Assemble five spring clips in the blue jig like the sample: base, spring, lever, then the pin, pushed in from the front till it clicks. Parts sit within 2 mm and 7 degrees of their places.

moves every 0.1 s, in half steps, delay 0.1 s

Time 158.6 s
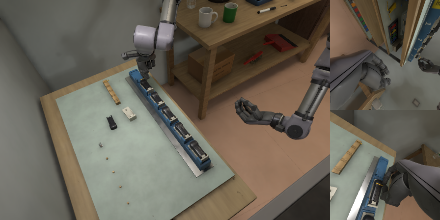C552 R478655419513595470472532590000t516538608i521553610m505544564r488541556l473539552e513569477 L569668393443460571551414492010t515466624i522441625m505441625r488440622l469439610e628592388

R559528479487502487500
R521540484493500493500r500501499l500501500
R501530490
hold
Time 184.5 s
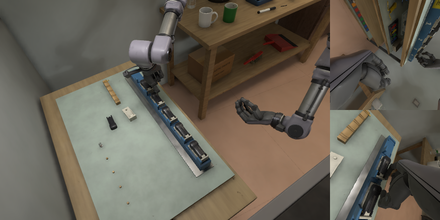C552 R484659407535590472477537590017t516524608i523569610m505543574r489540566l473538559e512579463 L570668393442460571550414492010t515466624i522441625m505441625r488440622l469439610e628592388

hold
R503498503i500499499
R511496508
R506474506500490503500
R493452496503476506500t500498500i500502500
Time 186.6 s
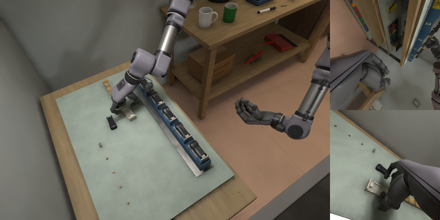C552 R452667388500600500410500457024t515520608i523573609m505543574r489540566l473538559e516582459 L569668393442460571551414492010t515466624i522441625m505441625r488440622l469439610e628592388

R503504500
R506518497
R508532494
R510538493
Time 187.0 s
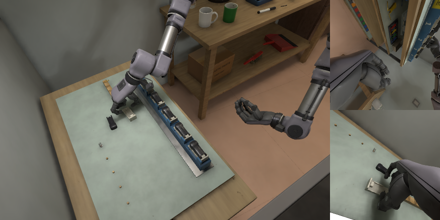C552 R453669388500600500410500457024t515520608i523573609m505543574r489540566l473538559e516583458 L569668393442460571551414492010t515466624i522441625m505441625r488440622l469439610e628592388

R507534496
R501522499
hold
hold
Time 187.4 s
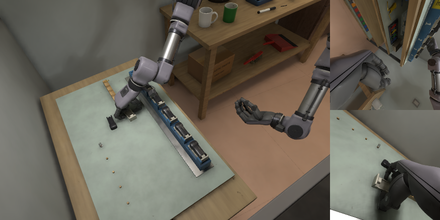C552 R454675387500600500410500457024t515520608i523573609m505543574r489540566l473538559e519585453 L569668393442460571551414492010t515466624i522441625m505441625r488440622l469439610e628592388

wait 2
Rt500502500i500499500
Rt500506500i500495500
hold
Ri500495500
Ri500495500
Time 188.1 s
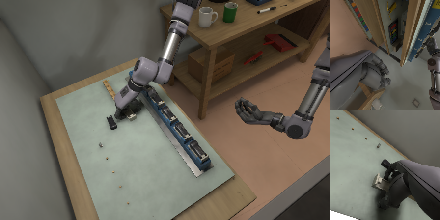C552 R454675387500600500410500457017t515524608i523569609m505543574r489540566l473538559e519586453 L569668393442460571551414492010t515466624i522441625m505441625r488440622l469439610e628592388

hold
Rt500498500i500499500
Rt501502499i500497498m500500498r500500498l500500498
Rt501506498i500494497m500500497r500500497
Rm500500497l500500497
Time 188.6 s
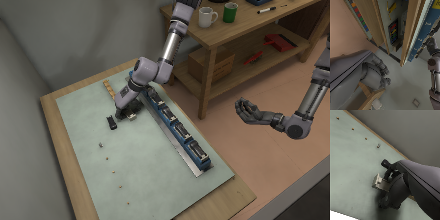C552 R454675387500600500410500457015t516524608i523566609m505543573r489540565l473538558e519585453 L569668393442460571551414492010t515466624i522441625m505441625r488440622l469439610e628592388

R500496500t500508498i499492498m500500497r500500497
R500468500m500500497r500500497l500500498
R504436504t501508498m500500497l500500498
R520414519m500500497r500500497l500500498
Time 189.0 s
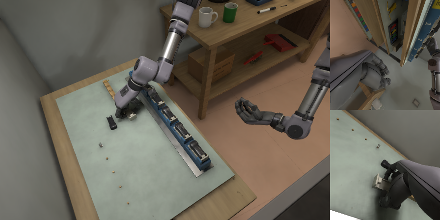C552 R454671387500600500410500457014t515526608i523565610m505543569r489541561l473538556e518583458 L569668393442460571551414492010t515466624i522441625m505441625r488440622l469439610e628592388

R540414539499500499500
R565438560497502500500i500491496m500500497r500501497l500501498
R578468572497504500500
R575488567496504499500
